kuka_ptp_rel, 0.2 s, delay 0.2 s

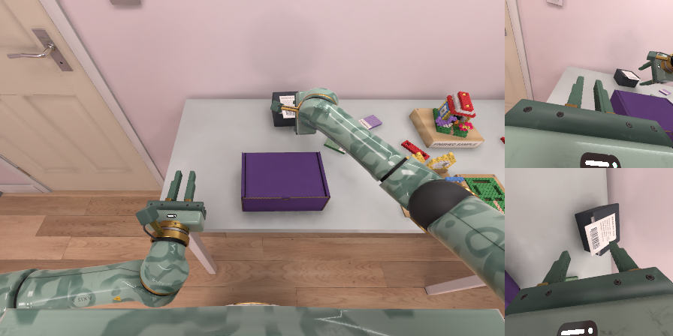R joints 50 17 -51 73 35 -71 -29, 660 -140 117, 69 3 -72, 72 6 69, 73. L joints 24 43 -82 125 -35 -96 124, 398 153 171, 100 -2 -3, -2 -100 -2, 20. Torso joints 404. Base. Head 0 55. Camera 117 0 610, 57 0 -82, 0 -100 0

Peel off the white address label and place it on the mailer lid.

R: PTP_REL {A1 1.85, A2 -1.95, A3 -0.88, A4 -6.93, A5 -1.33, A6 5.55, A7 -2.60}
R: GRIP(46.5)
